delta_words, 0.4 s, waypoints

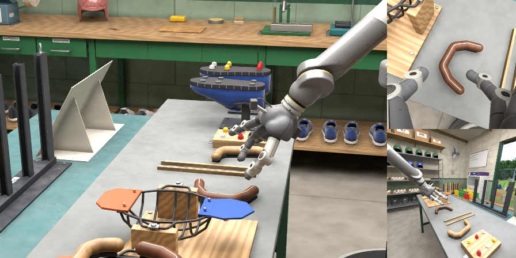R 140 623 1575, -60 80 1, -12 -10 99, 71, tips 0 -56 176, 30 125 157, 0 38 178, -30 125 157. Base. Camera 746, 0 32 95, 100 0 0

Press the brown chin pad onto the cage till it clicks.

R left 31 down 21 near 14 tipaway 2 cw 16 tipleft 10 close 24t500518500i500500500m500493500r500500500 B500500500
